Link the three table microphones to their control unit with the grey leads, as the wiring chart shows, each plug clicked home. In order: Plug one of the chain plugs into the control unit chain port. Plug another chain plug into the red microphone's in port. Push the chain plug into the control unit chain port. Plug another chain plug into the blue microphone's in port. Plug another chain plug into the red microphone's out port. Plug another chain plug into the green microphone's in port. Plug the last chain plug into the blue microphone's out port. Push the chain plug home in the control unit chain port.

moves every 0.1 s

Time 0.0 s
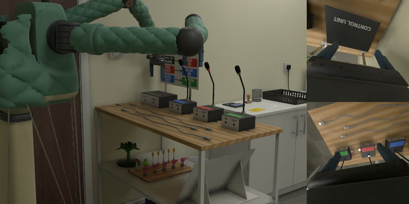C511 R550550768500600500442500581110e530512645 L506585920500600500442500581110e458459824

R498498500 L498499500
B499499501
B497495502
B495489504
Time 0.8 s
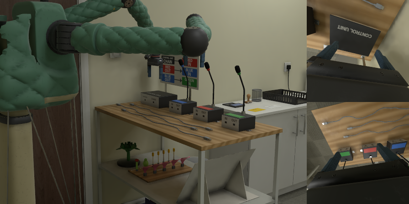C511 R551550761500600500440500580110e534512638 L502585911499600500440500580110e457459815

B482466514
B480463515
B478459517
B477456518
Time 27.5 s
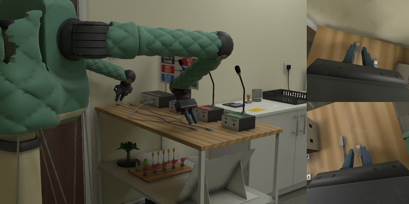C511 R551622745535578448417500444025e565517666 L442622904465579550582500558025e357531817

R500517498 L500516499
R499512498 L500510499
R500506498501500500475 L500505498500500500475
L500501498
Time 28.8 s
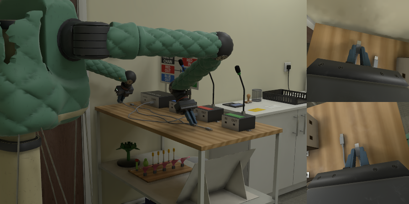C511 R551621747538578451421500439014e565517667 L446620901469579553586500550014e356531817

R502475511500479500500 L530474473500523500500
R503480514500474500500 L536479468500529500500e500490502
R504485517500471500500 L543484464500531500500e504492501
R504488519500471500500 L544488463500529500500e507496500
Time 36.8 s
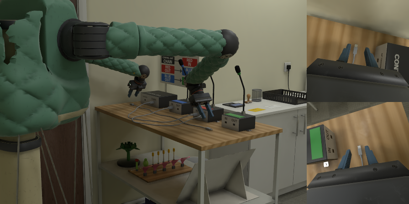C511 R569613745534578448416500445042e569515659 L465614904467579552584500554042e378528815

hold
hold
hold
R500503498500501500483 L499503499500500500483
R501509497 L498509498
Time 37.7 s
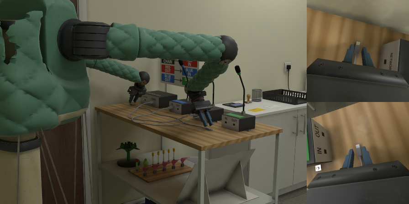C511 R570623743533578447415499447025e568521660 L465623904466579551583500556025e381534813

R499511498 L499510498
R499506499501500500475 L499505498500500500475
R499502499
hold
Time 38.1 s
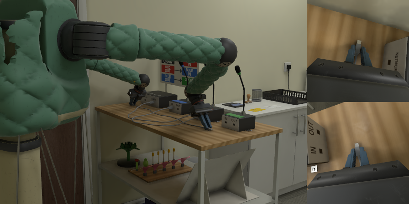C511 R569627743533579448415500447014e568523660 L465627904466579552583500556014e382536813

L499498499
R500498499 L499498499
R500493499 L499492497
R500488499500498499500 L501484494500501500500
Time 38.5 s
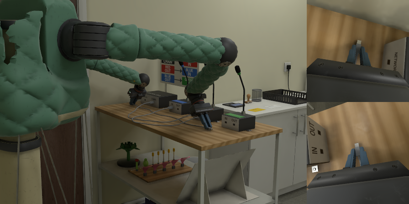C511 R570626743533579448415500447014e568523660 L465625903466579552583500556014e381535813

R502484499500491499500 L507477485500508500500
R504483499500483500500 L514474476500516500500
R506484499500478500500e501485500 L522474468500523500500
R507486499500474500500 L528479462499528500500
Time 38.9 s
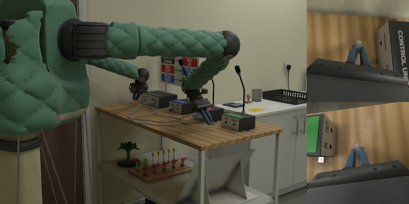C511 R572619743546578458433500426014e570516656 L473615892481578559595500531014e372528816

R507489501500473500500 L532484458499529500500e493491502
R507492501500473500500 L535489455500529500500e500493501
R509493501500472500500 L537491453500528500500e504495500
R508494501500472500500 L539493451499528500500e507500499
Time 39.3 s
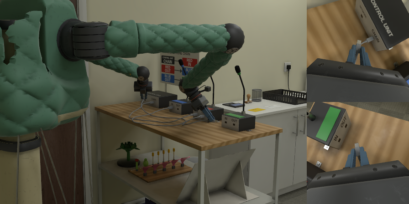C511 R575617744558578477463500407014e572509650 L486612876503578562600500494014e367522818

R508494500500472500500 L539495451499527499500e509502498
R507495501501472500500 L538497452500527499500e513503498
R508497502501472500500 L539500451500528500500e516505497
R507500502500473500500e506509477 L539503453499528500500e520506497
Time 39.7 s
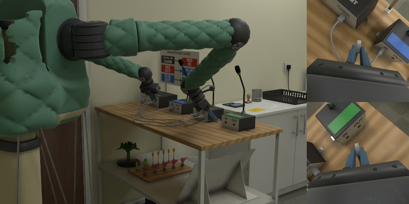C511 R579615745562578506510500400014e575504639 L505611852530579554587500450014e368521817

R507499503500473500500e506516470 L539504456499528499500e522505496
R507503502500473500500 L538507458500528499500e522507496
R506502503501476500500e502503482 L535507464500524500500e527507494
R505503503501480500500 L530511471499519500500e529509493
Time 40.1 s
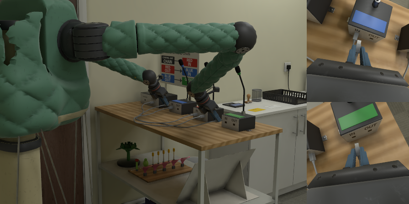C511 R582617746555578528546500411014e577508626 L521614836548579539562500422014e375521816

R506504505501485500500 L526511481499512499500
R507509504500491500500e501516498 L519515488
R506507503500496500500e500519499 L513510495500501500500
R504505501e500517503 L506506500e514509495
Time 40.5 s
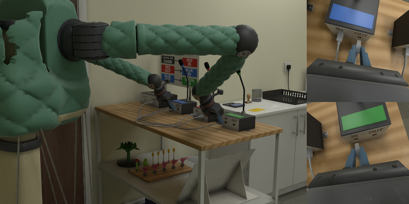C511 R585621748551578535556500417014e578511622 L529620831551579534556500417014e383525814

Re499511506 L501502500e512506496
R499498500 Le509504497
hold
L498499500
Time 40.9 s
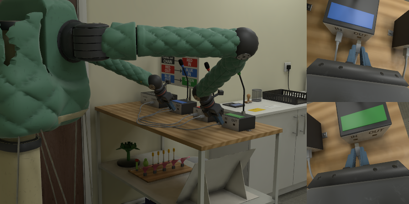C511 R586621748551578535556500417014e578513621 L530621831551579534556500417014e384525814

hold
hold
L498499500
hold
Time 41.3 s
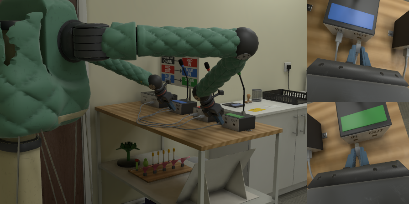C511 R586621748551578535556500417014e578513621 L530621832551579534556500417014e385525814

L497499500
hold
hold
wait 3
R501498502 L500498501
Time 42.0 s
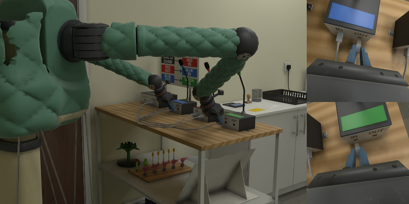C511 R586621748551578535556500417014e578513621 L529621832551579534556500417014e384525814

R504498504 L502498502
R504498504 L503498502
R503498503 L504498503
R504498503 L504498503
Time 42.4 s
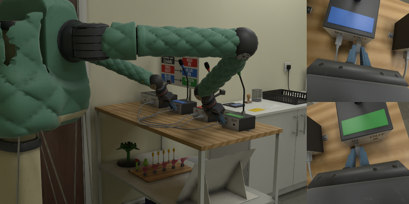C511 R588621750551578535556500417014e578513622 L532621833551579534556500417014e386525813

R505498504 L504498503
R506497505 L506499505
R508497506 L508499506
R509498506 L509499506
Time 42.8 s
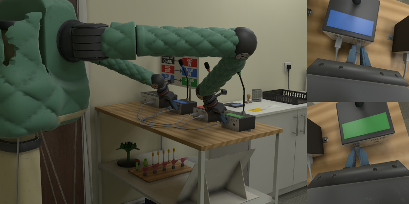C511 R590621751550579534556500417014e578513624 L533621834550579534556500417014e388526812

R510498507 L510499507
R508498506 L507499506501501498500
R506498505 L506499505
R502498502 L502499503e506503497
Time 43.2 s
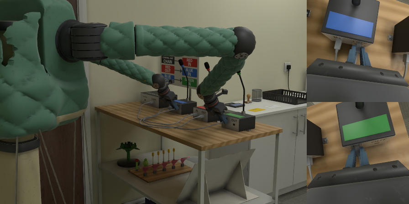C511 R591621752550580534556500417014e577513625 L534621835550580533555500417014e390526812

R498498499 L498499499
R497498498 L497499499
hold
hold
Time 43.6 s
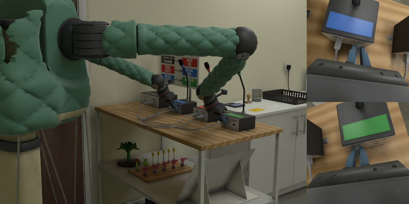C511 R591621752551578535556500417014e578512624 L534621835552578534555500417014e388525812

L499498499
R498497499500500500513 L499498499500500500513
hold
hold
hold
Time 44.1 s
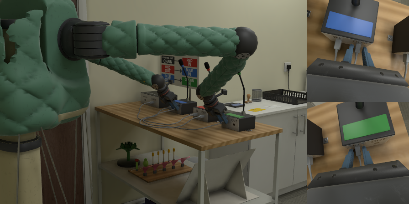C511 R590621752551578535556501417027e578512624 L534621835552579534555500417027e388525812

R498497499 L497497499
R497493498 L496493498
R494485496 L494486496
R488473492 L488473492
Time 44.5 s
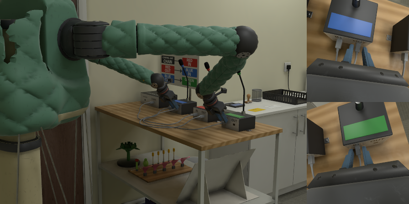C511 R589618751551578535556500417027e578511622 L533618834552578534555500417027e386524813

R482462489 L482462489e489480505
R479456486 L478456487
R477457485499500500533e500482490 L477457484500500500533
R480463486e499484494 L479464486
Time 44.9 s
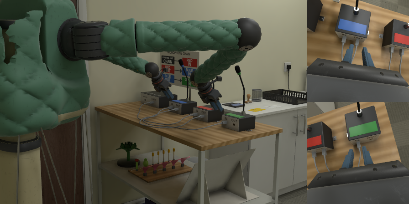C511 R581601745551578535556500417027e578503614 L525601828552578534555500417027e376513816

R483471490e499488497 L483472489
R488481493500500500500 L488482493499500501500
R493488496 L493489496
R496495497 L496495498
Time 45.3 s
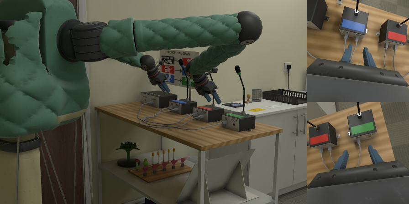C511 R576592742551578535556500417060e578499610 L519593825551579534556500417044e371509817

hold
hold
hold
L498498499
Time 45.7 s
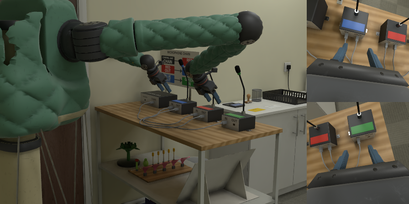C511 R576592742551578535556500417060e578499609 L519592825551579534555500417060e370508817

L498498499
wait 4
R498498500
hold
R498498500
R498498500
hold
L498498501500500500468
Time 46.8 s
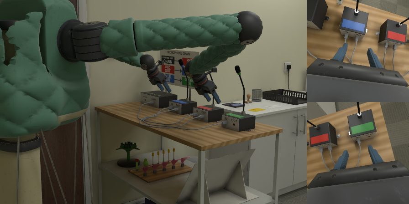C511 R576592742551578535556500417060e578499610 L519592825551579534555500417060e370508817

L496499505e506500499
L492500511
L486502523
L481505534
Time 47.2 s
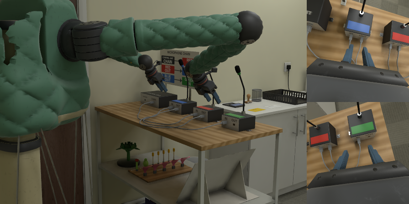C511 R576592742551578535556500417060e578499610 L515593832551579534556500417028e367508818

L477506544e487507502
Re500503508 L475508549e489506501
L474510552e490508501
L476512551e495510501
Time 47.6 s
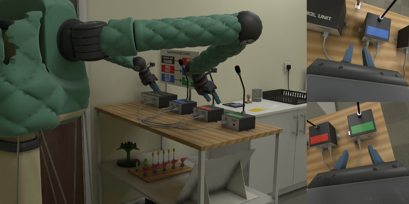C511 R576592742551578535556500417060e578499610 L505598854551579534555500417028e359510819

L478511551e498512500
L479516549e504517500
L481520550e508520499
L486522547e515521498
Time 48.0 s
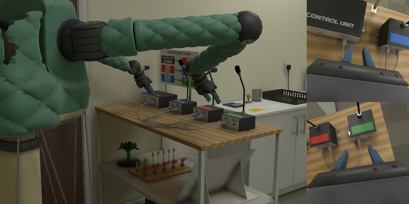C511 R576592742551578535556500417060e578499610 L498605876551579534555499417028e356514819

L491525538
L496526530
L501524518
L502520511
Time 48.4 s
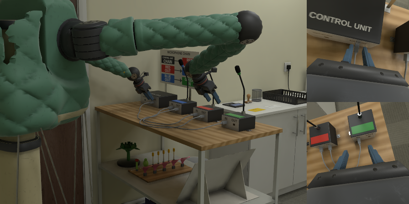C511 R576592742551578535556500417060e578499610 L497616887551579533555499417028e362522818

L501514504
L501508500501499500472
L500503499
hold
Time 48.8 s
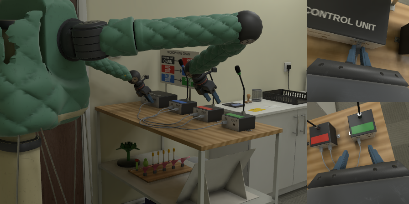C511 R576592742551578535556500417060e578499610 L498621889551579534556500417015e364525818

L499498499500500499500
hold
L500498500
hold
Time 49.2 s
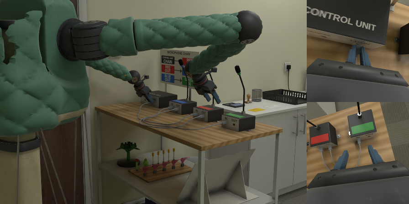C511 R575592742551578535556500417060e578499610 L498621888551579534556499417014e364526818

L502498502
L504498503
L506498504
L507498505
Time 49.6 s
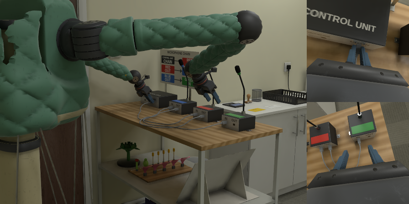C511 R575592742551578535556500417060e578499610 L498621889551579533556499417014e365526817

hold
L505498504
L501498501
L497498499
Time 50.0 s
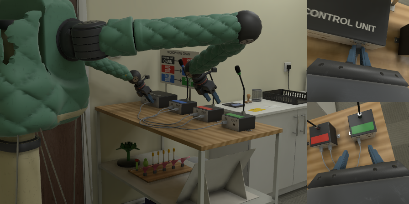C511 R576592742551578535556500417060e578499610 L498621889551579534556499417014e366526817

L497498498
hold
hold
hold
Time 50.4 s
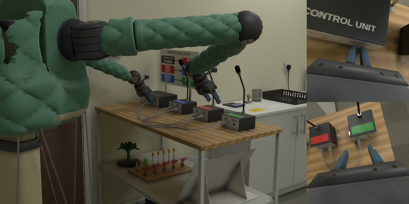C511 R576592742551578535556500417060e578499609 L498621889552578534556499417014e364526818

hold
hold
L498498498500500500513
hold
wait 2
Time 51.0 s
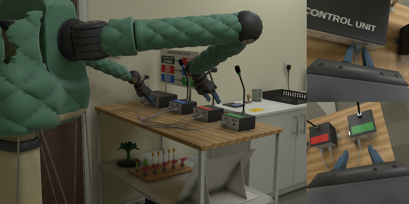C511 R576592742551578535556500417060e578499609 L498621889552578534556499417026e364526817

hold
hold
L498495498
L496489497
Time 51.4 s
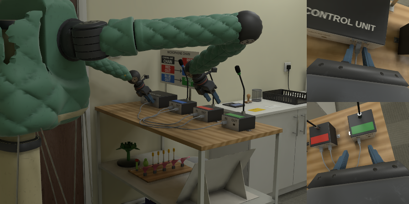C511 R576592742551578535556500417060e578499610 L498620888552578534556499417027e364526818

L491478494e498490501
L485466490
L481458487
L477456484
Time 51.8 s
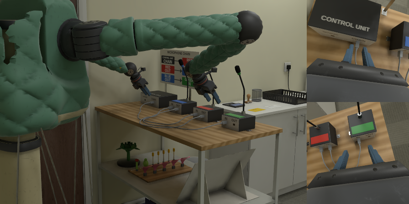C511 R576592742551578535556500417060e578499609 L491605884552578535556500417027e354516819

L478460484500500501533
L481468487
L485477490
Re500502508 L491486493e498496500
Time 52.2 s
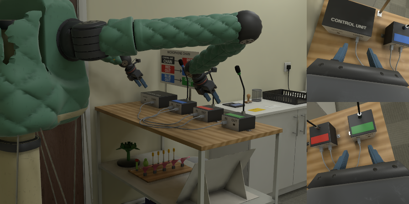C511 R575592742551578535556500417060e578499610 L484593879551579535556500417060e342509819

L495491496e504498500
Le507501500
hold
hold
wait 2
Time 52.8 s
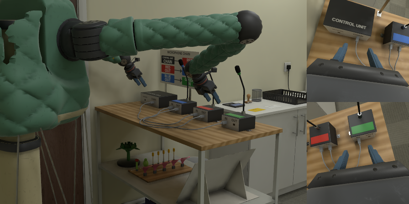C511 R575592742551578535556500417060e578499610 L483592879551579535556500417060e341507819

hold
L499498498
hold
hold
hold
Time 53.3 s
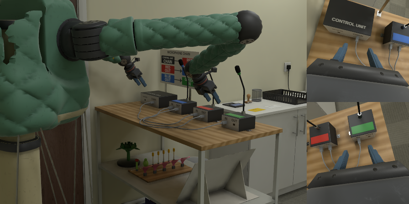C511 R575592742551578535556500417060e578499610 L483592879551579535556500417060e341507819

hold
hold
hold
hold
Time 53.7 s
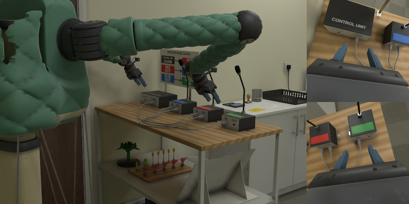C511 R575592742551578535556500417060e578499610 L483592879551579535556500417060e341507819

done
